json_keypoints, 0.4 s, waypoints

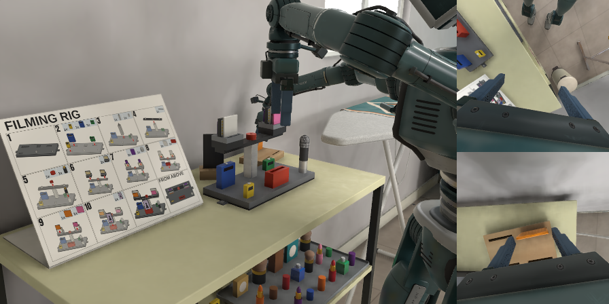R 353 -746 62, 23 -15 -96, -56 -83 0, 75. L 417 -12 323, 0 0 -100, 0 100 0, 110. Base. Camera 597 971 534, -7 -96 -29, -100 7 1
{"right": {"points": [324.9, -728.0, 177.1, 379.3, -707.2, 61.9, 325.8, -785.4, 61.5]}, "left": {"points": [416.6, -12.1, 443.3, 416.6, 52.9, 323.3, 416.6, -77.1, 323.3]}, "base": [0.0, 0.0, 0.000]}

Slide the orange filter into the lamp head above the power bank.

{"right": {"points": [325.0, -728.3, 172.5, 374.0, -715.5, 57.3, 331.3, -778.0, 57.0]}, "left": {"points": [416.4, -11.9, 443.5, 416.4, 53.1, 323.5, 416.4, -76.9, 323.4]}, "base": [-0.1, 0.0, 0.000]}
